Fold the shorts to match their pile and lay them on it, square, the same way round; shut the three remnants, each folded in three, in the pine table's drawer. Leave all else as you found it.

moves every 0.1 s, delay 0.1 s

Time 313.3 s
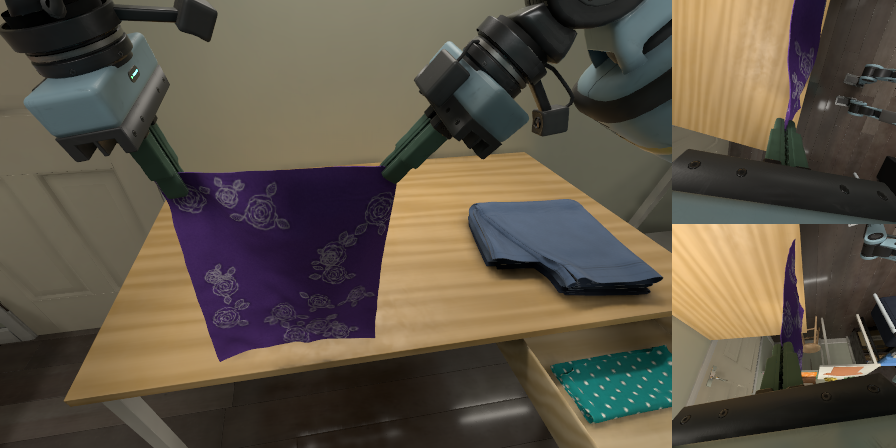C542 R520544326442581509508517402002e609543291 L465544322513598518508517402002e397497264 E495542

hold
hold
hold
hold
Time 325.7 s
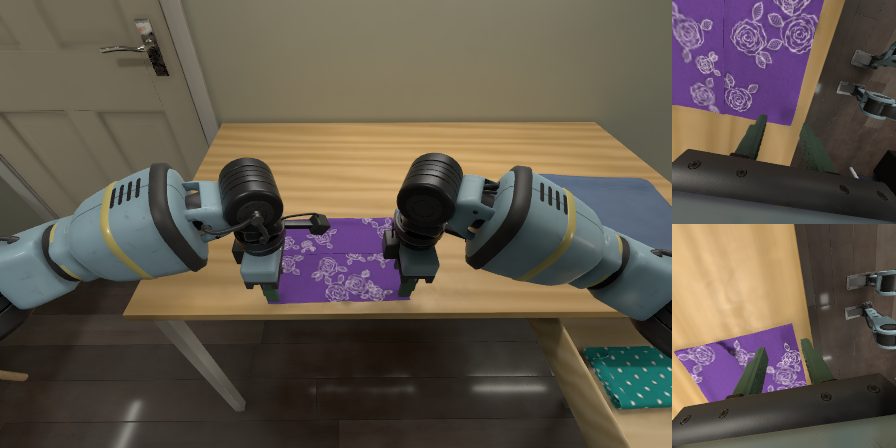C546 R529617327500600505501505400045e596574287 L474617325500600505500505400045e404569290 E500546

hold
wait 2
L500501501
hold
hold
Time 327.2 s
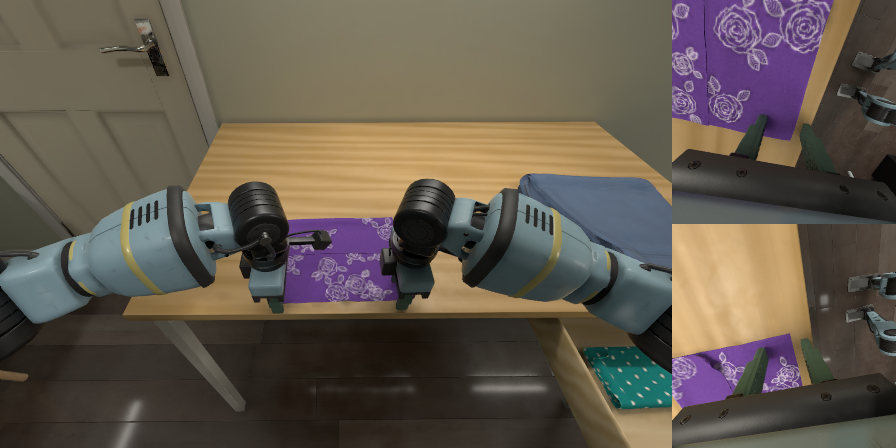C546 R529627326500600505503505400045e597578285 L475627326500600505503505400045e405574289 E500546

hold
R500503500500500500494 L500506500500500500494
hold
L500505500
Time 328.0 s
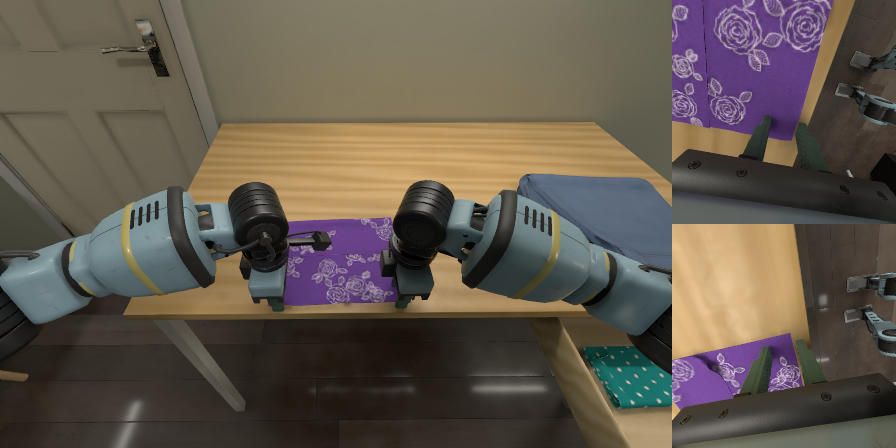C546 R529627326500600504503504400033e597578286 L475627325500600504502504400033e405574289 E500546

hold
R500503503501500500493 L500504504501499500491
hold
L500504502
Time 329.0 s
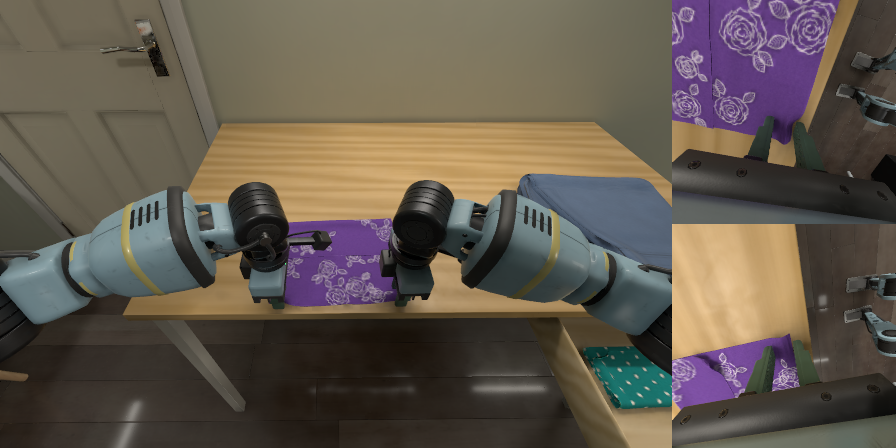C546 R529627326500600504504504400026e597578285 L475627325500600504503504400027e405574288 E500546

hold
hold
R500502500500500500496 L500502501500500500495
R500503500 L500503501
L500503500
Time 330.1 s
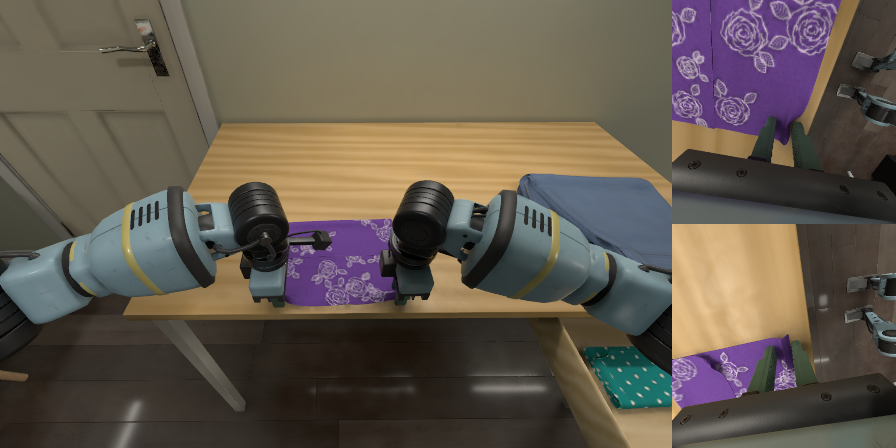C546 R529627326500600505504505400020e597578285 L475627325500600505503505400022e406574289 E500546

hold
hold
R500503500499500500495 L500503500500500500494
hold
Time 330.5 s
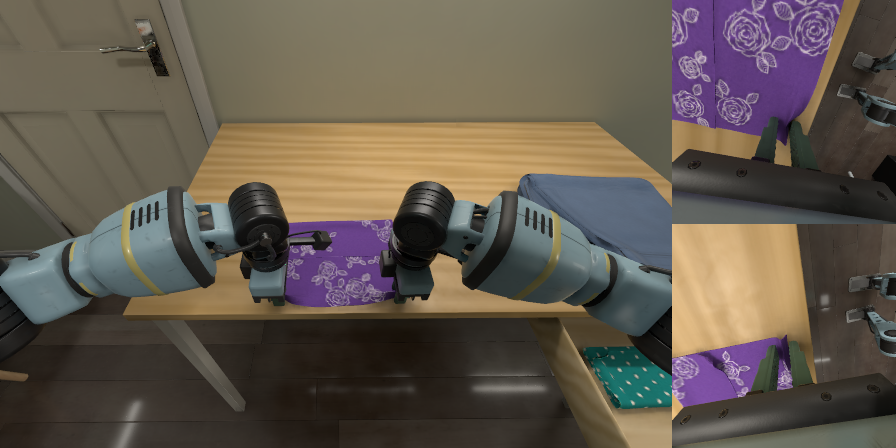C546 R529627326499600506504506400011e597578285 L475627326500600506503506400011e405574289 E500546

hold
hold
R500504500500500500497 L500504499499500500497
L500504499499500500497
hold
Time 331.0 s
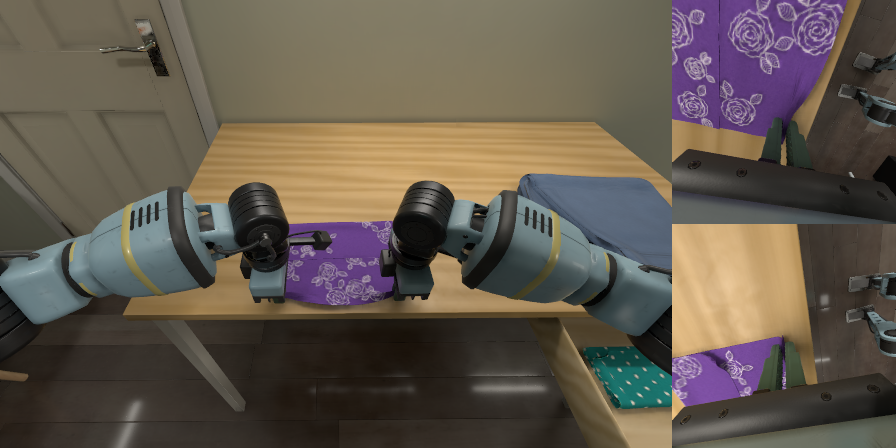C546 R529627326499600506504506400006e597578285 L475627326500600506503506400008e406574289 E500546

hold
R500504499499500500495
hold
hold
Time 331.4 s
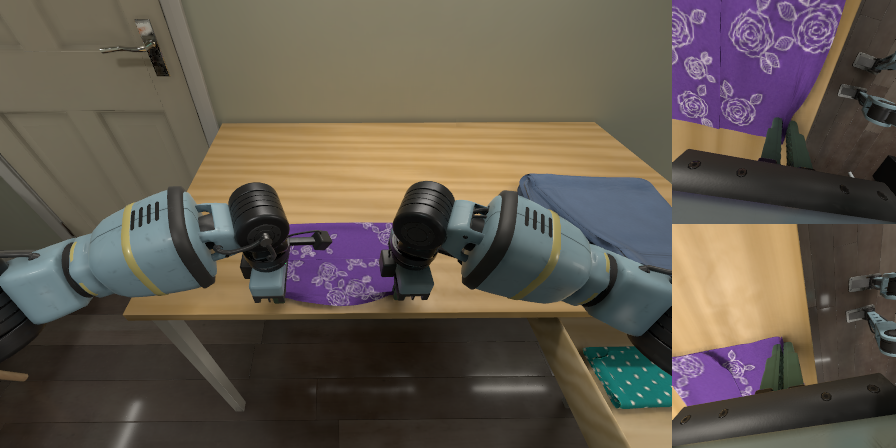C546 R529627326499600506503506400003e597578285 L475627326500600506503506400008e406574289 E500546

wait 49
R500498501497501500500 L500499500497501500500
R500493502494502500500 L500494502495501500500
R500488503494502500500 L500490504494501500495
R500487503494501499500 L500488504493502500500
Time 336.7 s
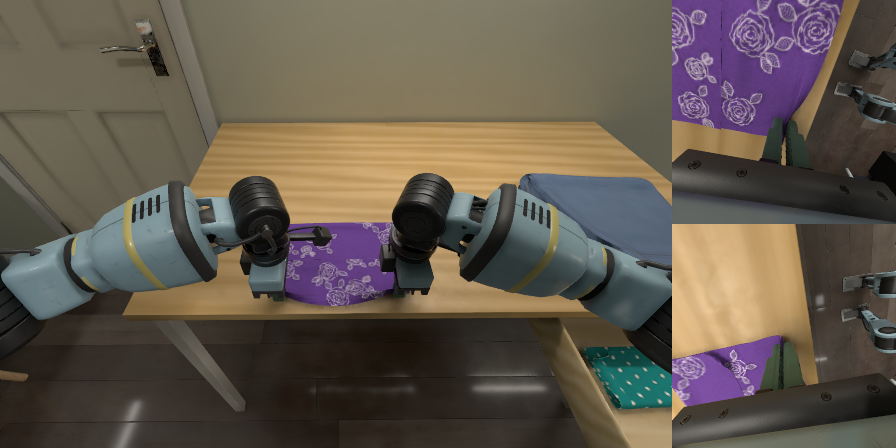C546 R529625326499600500502500400002e596577286 L475625326500600501502501400006e406573289 E500546

R500488505491501499500 L499488505491501499500
R500488508488501500500 L499488507489500499500
R500489509488500500500 L500489509488500500500
R500489509488500500500e485484511 L500489509488500500500
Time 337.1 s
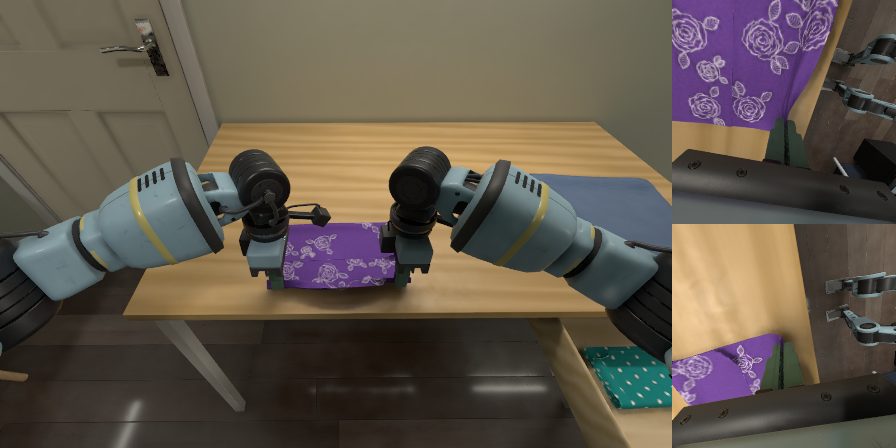C546 R529620329500599486500486401002e591574289 L475620328500599487501487401002e410571291 E500546

R500489508487500500500e484479512 L500489508487500500500
R500489508488500500500e484479511 L499489508488500500500e518487509
R499494505493500500500 L500493505493500500500e511489506
hold
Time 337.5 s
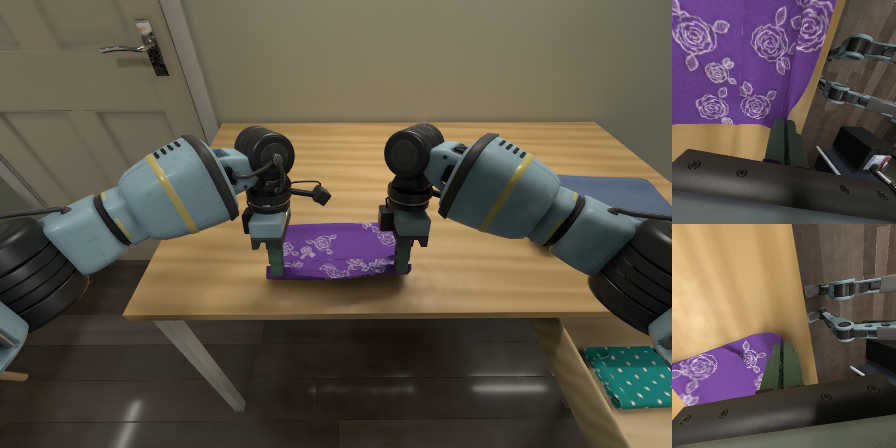C546 R529616332500595470500470405002e584567294 L474615332500595470501470405002e418567295 E500546

hold
hold
hold
hold
hold
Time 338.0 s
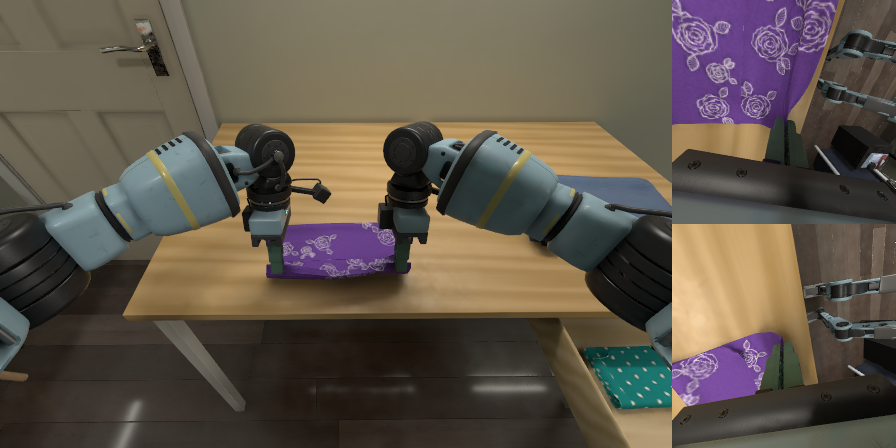C546 R529616333500595469500469405002e583566294 L475615332500595469501469405002e418565295 E500546

B502500500
B512500500
R500500501 B527501500
B542502500
B550502500
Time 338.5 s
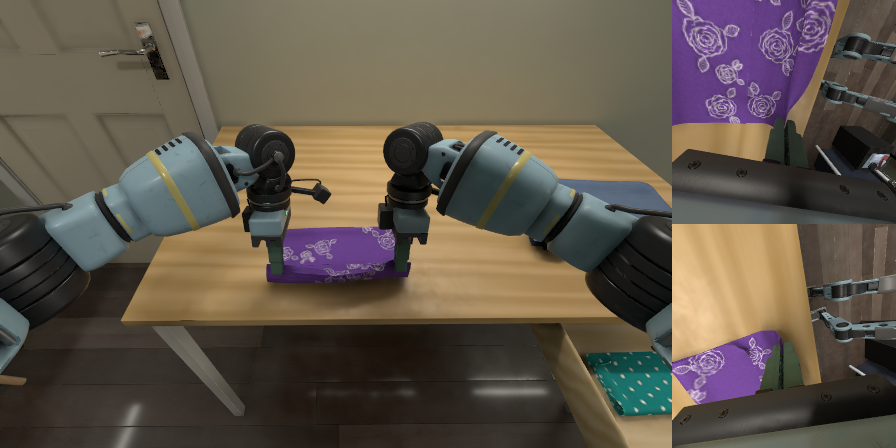C546 R529615333500595470500470405002e583566296 L475615332500595470501470405002e418566297 E500546

L499501502499500500500 B550502500
L500500500 B541501500
B526501500
hold
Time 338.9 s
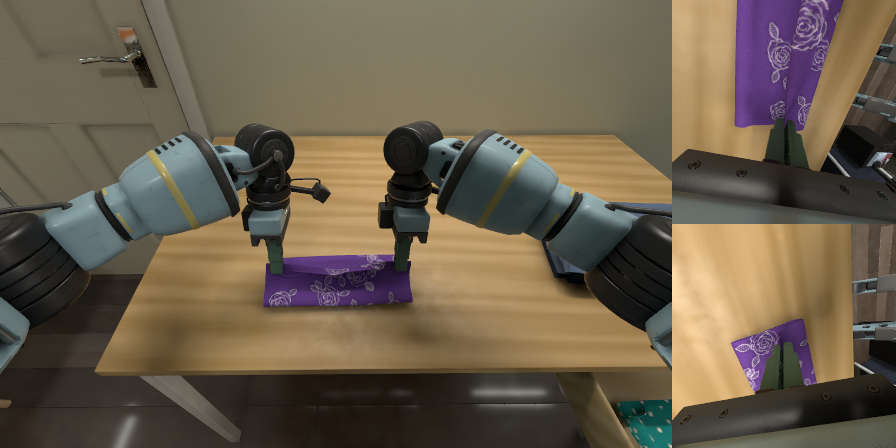C546 R529616332500595469500469405002e583566293 L474616332500595469501469405002e419565294 E500546

hold
hold
hold
hold
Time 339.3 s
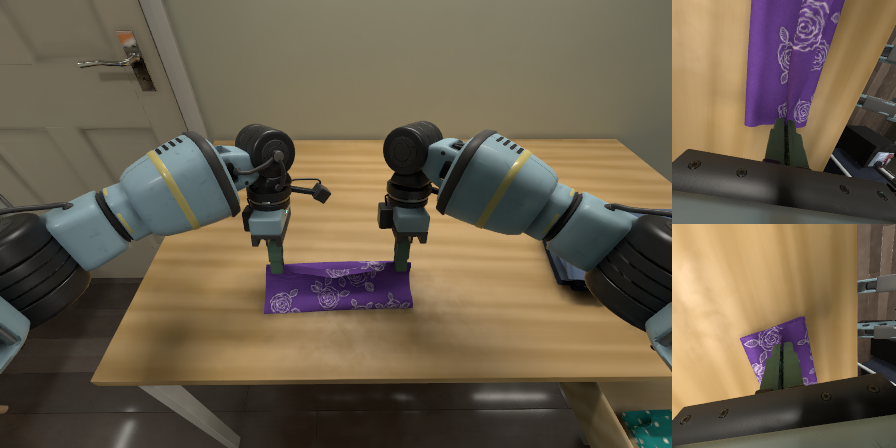C546 R529615333500595469500469405002e583566295 L474615332500595469501469405002e419566296 E500546

hold
hold
R500504501495500500500e492496503 L500503501495500500500e507496503
R499508505490500500500e482494506 L499508504490500500500e517493504
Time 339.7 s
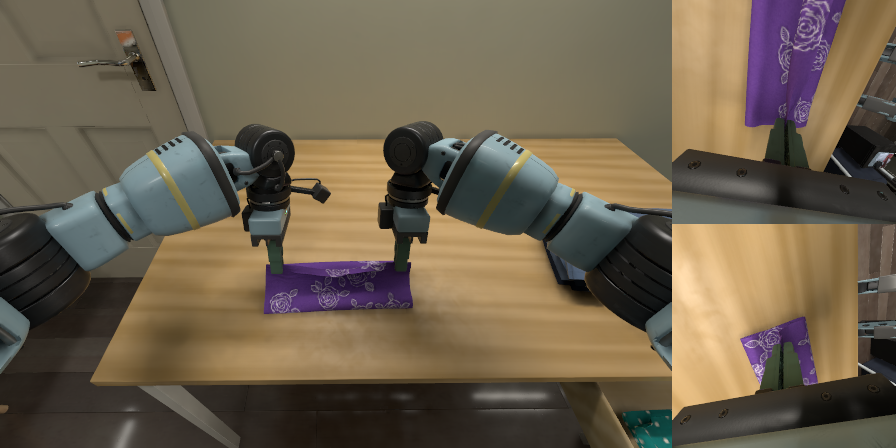C546 R529615333500595469500469405002e583566295 L474616332500595469501469405002e419566296 E500546

R499510507488500500500e474496506 L499509506488500500500e523493505
R499509506489500500500 L499508505489500500500e524494505
R500509504491500500500 L499508504491500500500e524498503
R500509503492500500500 L500508504493500500500
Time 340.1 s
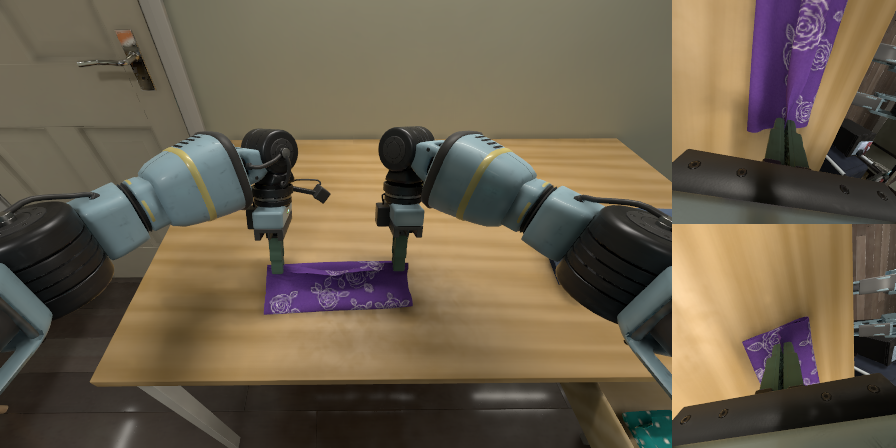C546 R529619335500589455500455411002e573564297 L474619334500589454501454411002e427563298 E500546

R500509503493500500500 L500509503493500500500
R500509502494500500500 L500509502494500500500
R500505501496500500500 L500505501496500500500
hold
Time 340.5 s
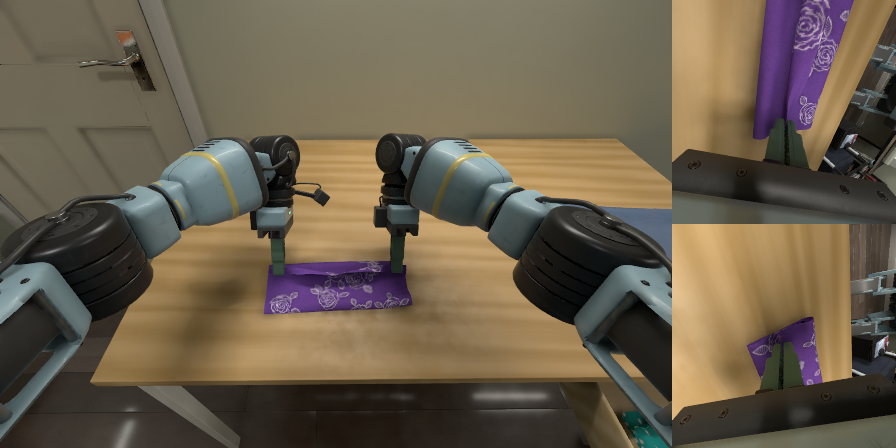C546 R529623336500584445500445416002e561565297 L474623335500584445501445416002e438564298 E500546

hold
hold
hold
hold
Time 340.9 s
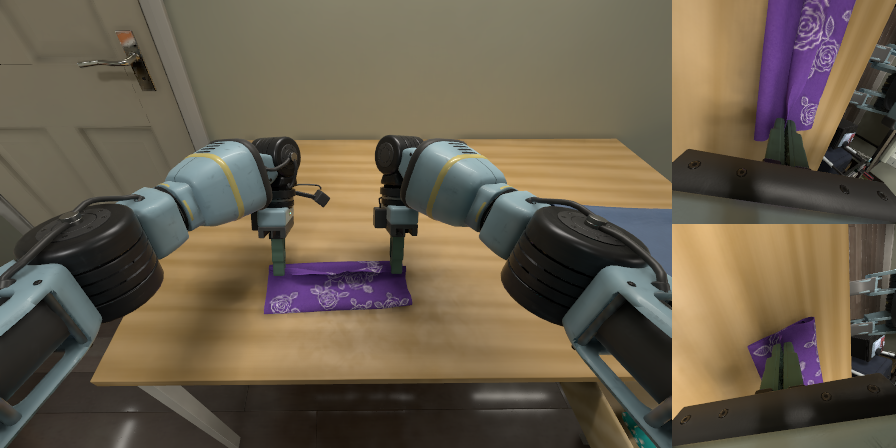C546 R529623336500583444500444417002e559565297 L474623335500583444501444417002e440564298 E500546

hold
L500499499
hold
hold
hold
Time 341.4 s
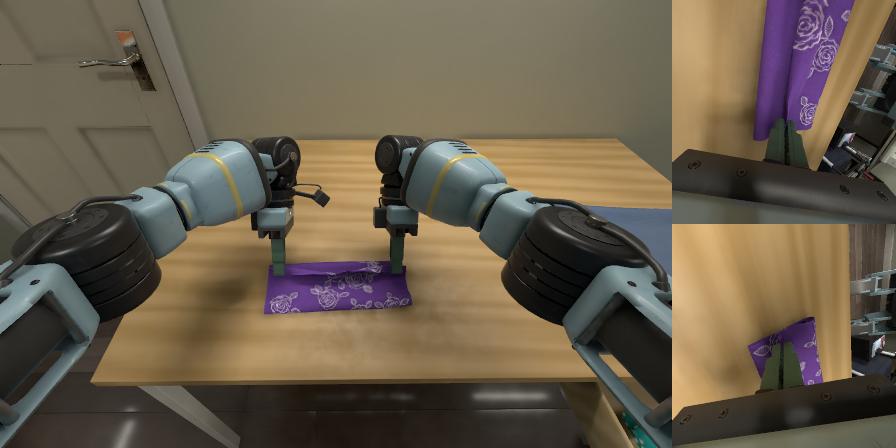C546 R529623336500583444500444417002e559565297 L474623335500583444501444417002e439564298 E500546

R500500501501500500510 L500500500501500500510
R500500501501500500515 L500500501501500500515
R500500501501500500500 L500500501501500500500
R500500502501500500500 L500500502502500500500
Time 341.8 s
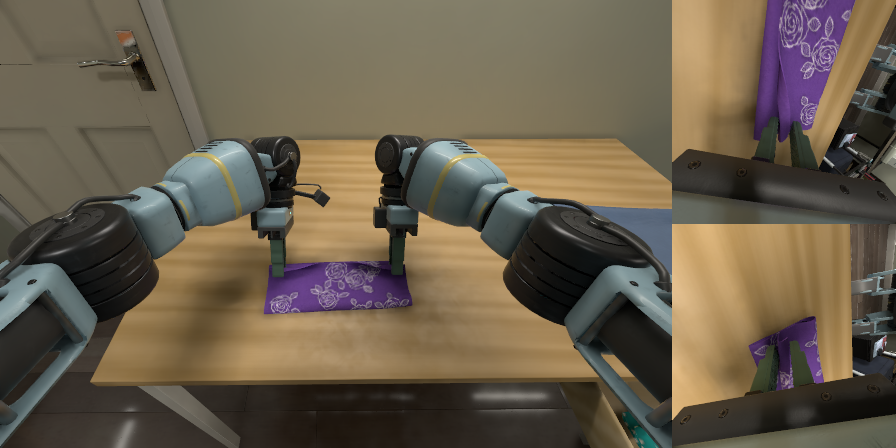C546 R529623337500584445500445416017e560565297 L474623335500584445501445416017e438564298 E500546

R500500506504500500500 L500500506504500500500
R500500510507500500500 L500500511507500500500
R500500512509500500500 L500501512508500500500
R500501513509500500503 L500501513509500500503
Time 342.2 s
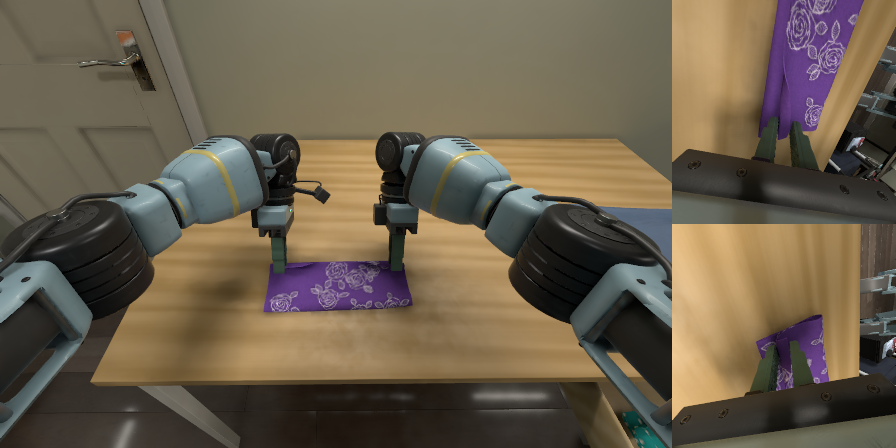C546 R529623340500588453500453412017e562564298 L474623339500588453500453412017e436563298 E500546

R500501513509500500500 L500501512509500500500
R500500512509500500500 L500500512509500500500
R500496510510500500500 L499496510510500500500
R500491508511500500500 L500491508511500500500
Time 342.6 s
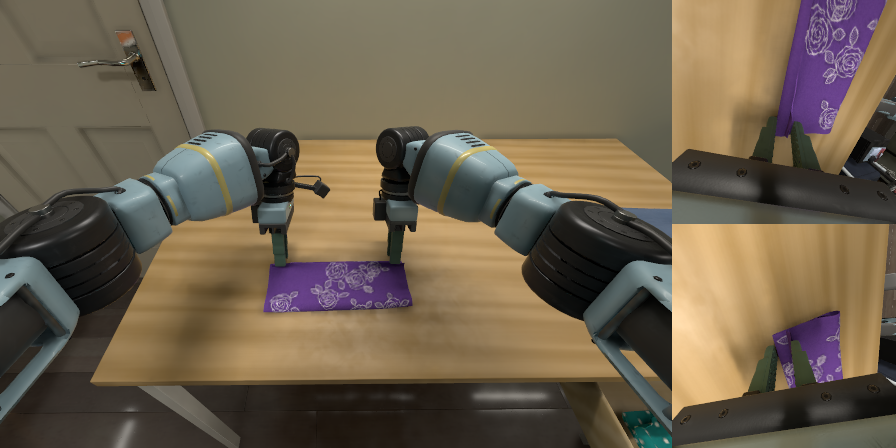C546 R529623345500593463500463407020e565563298 L474623343500593463500463407020e434562298 E500546

R500488507512500500500 L500488507511500500500
R500488506511500500500 L500489506511500500500
R500493504 L500493504
R500498502502500500500 L500498501502500500500
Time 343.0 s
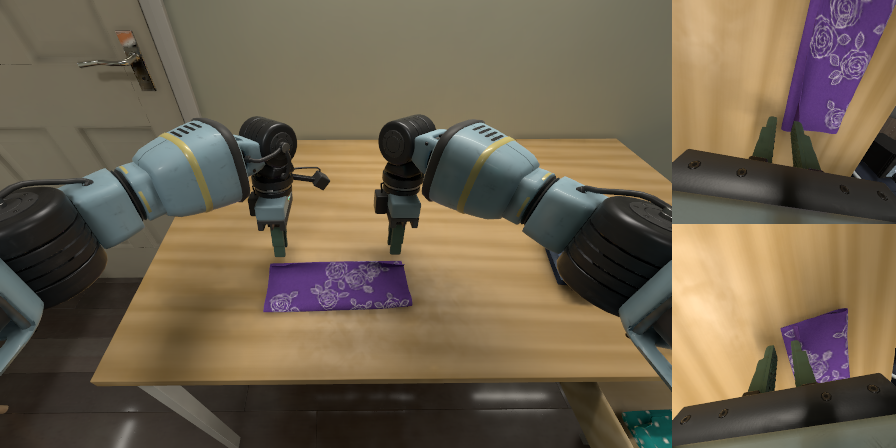C546 R529619348500598479500479402020e575561297 L474618346500598479501479402020e425559298 E500546

hold
hold
R500500497501493501505 L499500497501507499505
R500500495502485503508 L499500495502515498508
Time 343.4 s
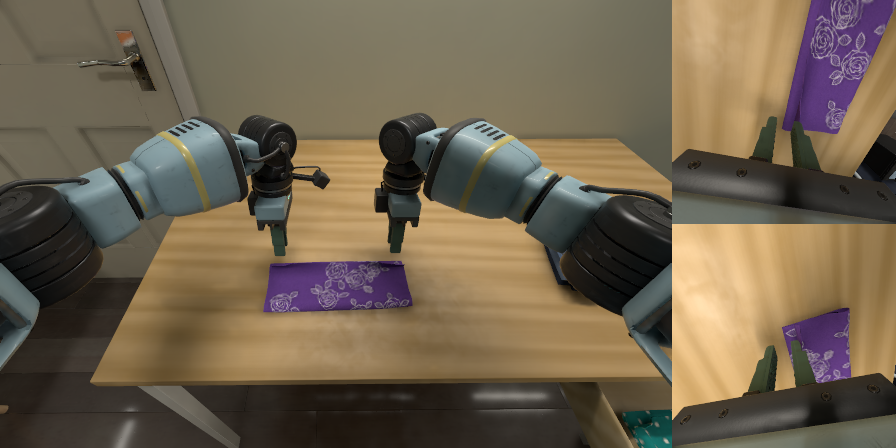C546 R529619347500598480504480402020e575561297 L474618346500598480497480402025e424559298 E500546

R501500494502482503500e512498498 L499500494503517497500
R501499494503482503512e512497499 L500500494503517497503
R501499494503482503500 L499499494503517498500
R501499494503483503503 L499499494502518498504
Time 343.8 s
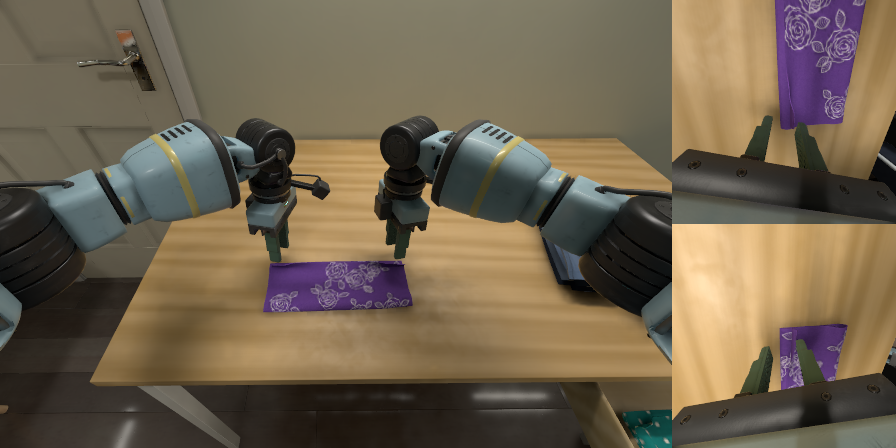C546 R529618345501599484531485406032e581561296 L474618343499599485471485405031e420559297 E500546

R501500494502483503500 L499500494502517497500
R500499494502482502503 L499500494502517497503
R500499494503482502500 L499499493503517497500
R500499494503483503503 L499499493503517497503
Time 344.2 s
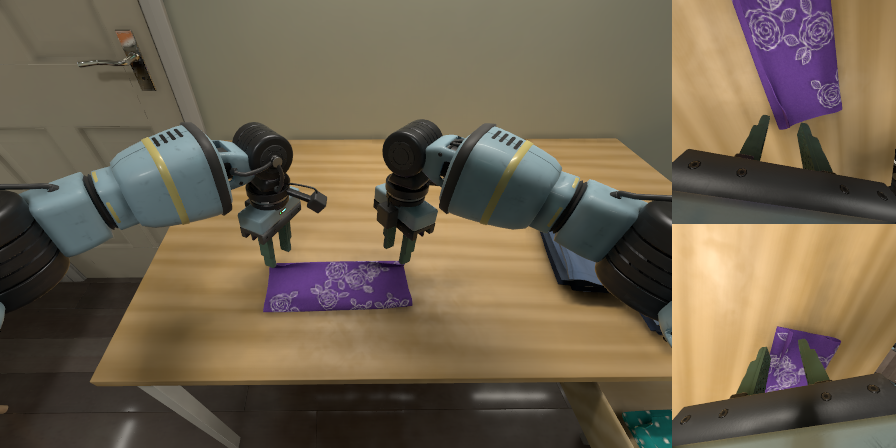C546 R529618343501599488552489415038e584561295 L473618341500599488450489414038e417559296 E500546

R500500494502483503500 L499500494503517497500
R501500494502482503504 L499500494502517498504
R500500494503482503500e511497497 L500500494502517498500
R500499494503483503503 L500499494503517497503
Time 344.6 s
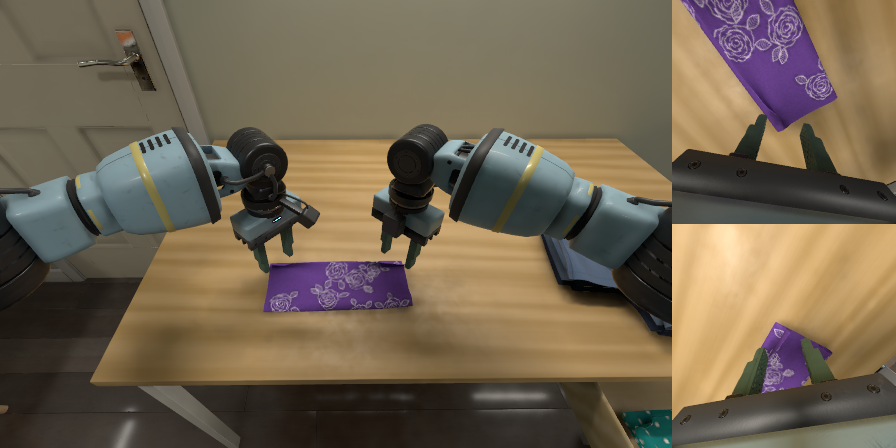C546 R529618340499600492573495432045e588562294 L473618338501600492430495429045e412559295 E500546

R500498494503483503500 L500499494503517497500
R500499494502483502503 L500499494502517497503
R501500494502482502500 L499500494502517497500
R500500494502482503504 L499500493503517497504
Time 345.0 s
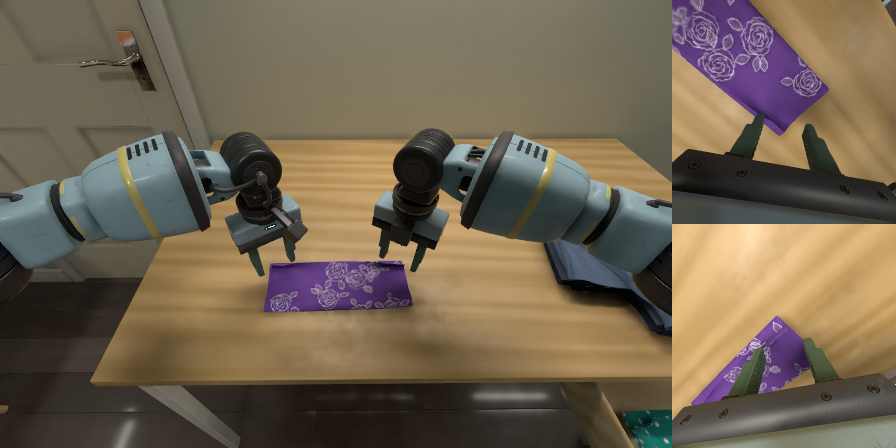C546 R529617337497600495588501453051e592561293 L473617336504600495414501449051e408559294 E500546

R500499494503483503500 L500499493503516498500
R500499494503483503503 L500499494503517498503
R500499494502483503500 L500499494502517497500
R500499494502483503503 L500500493502517497503e491497496
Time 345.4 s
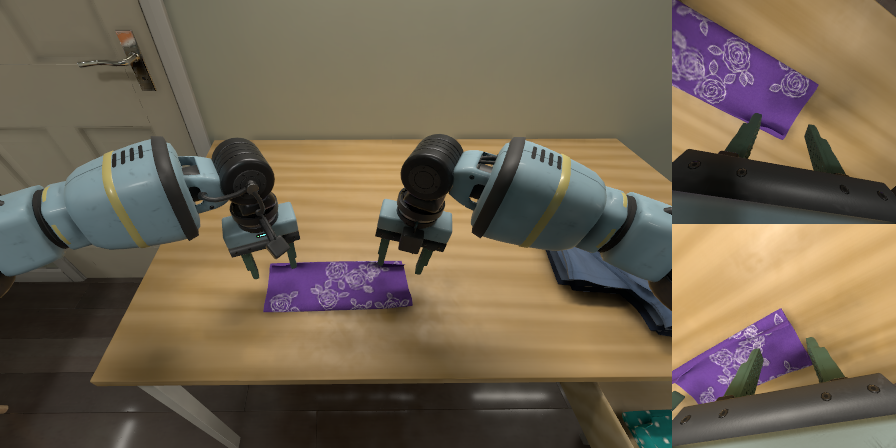C546 R529617334493600498598507480058e597562291 L473617333507600499403506476058e403559292 E500546

R499499494503482503500 L500499494503517497500
R500500494503483502500 L500499494503515498500
R500500496501490501500 L500500496501509498500
hold
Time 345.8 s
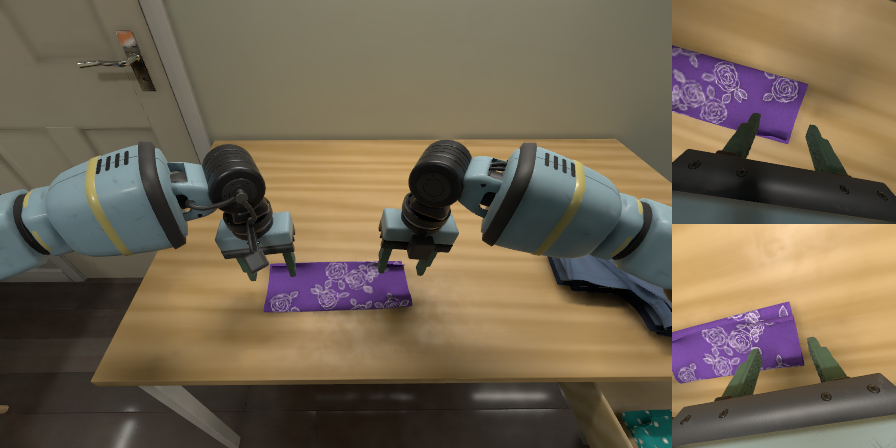C546 R529617332490600500599510502061e599562290 L473617331510599501401510496061e401559291 E500546

hold
L500500500500500500500
R500502500 L500502500
R500513498 L502512499
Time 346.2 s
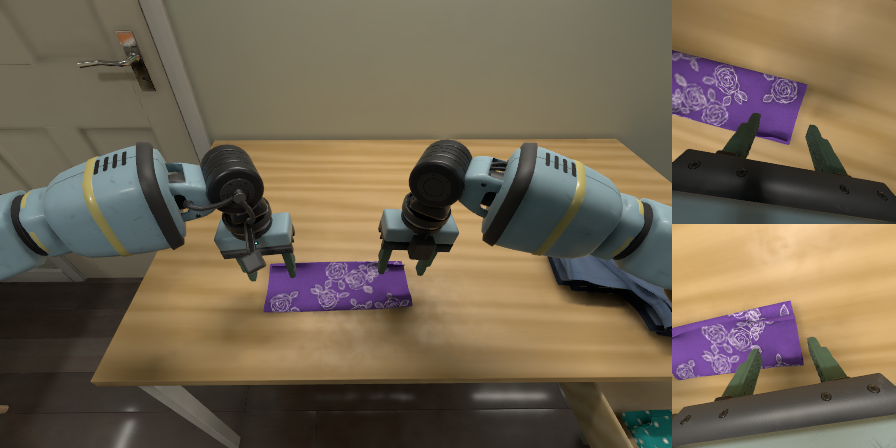C546 R529617332490599500599510503061e599563289 L473617331511599500401511497061e400559291 E500546

R500524497e501508498 L503523499
R501524498 L503523500
R501516500 L501517500
R500508500 L500508500
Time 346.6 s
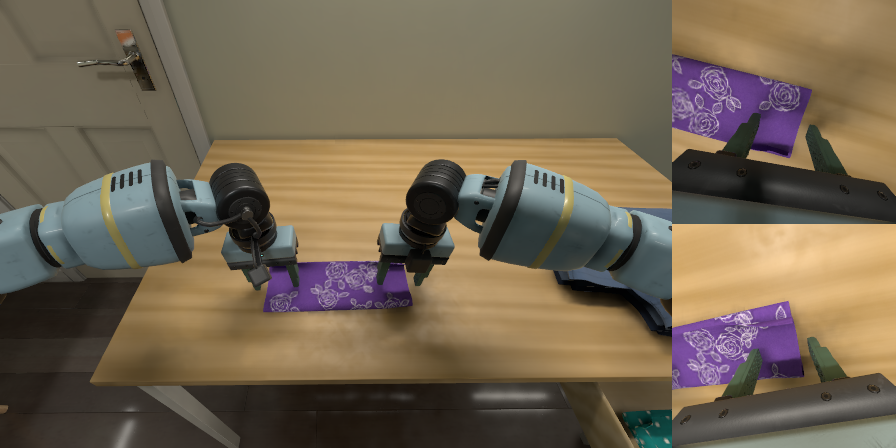C546 R529625331490599499599510503061e599565289 L474625330511599500401511497061e402562290 E500546

hold
hold
R500501500
R500502500
R500502500
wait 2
R498502500500500502492 L502501500500500499492
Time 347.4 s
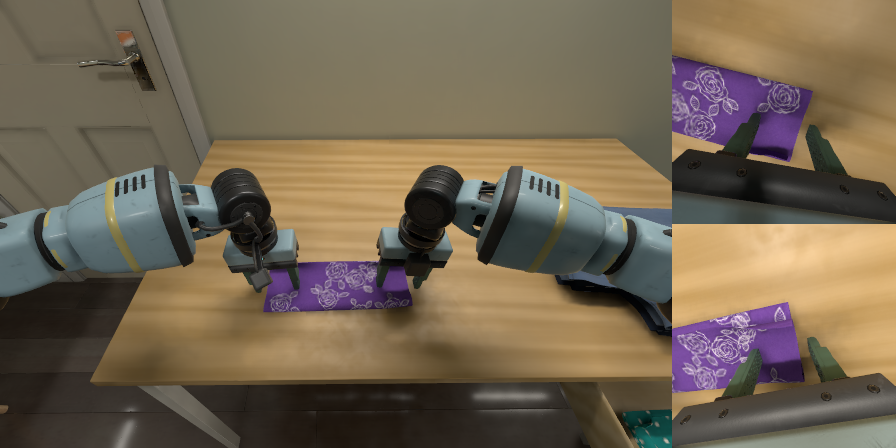C546 R529627331490600500599510503061e599566289 L474626330511599500401511497061e402563290 E500546

R496502500500500503485 L504501500500500498484
R494502500500499503500 L505501500500500497500
R493502500500499504491 L505501501500500497492
R493502500500500504500 L505501501500500497500
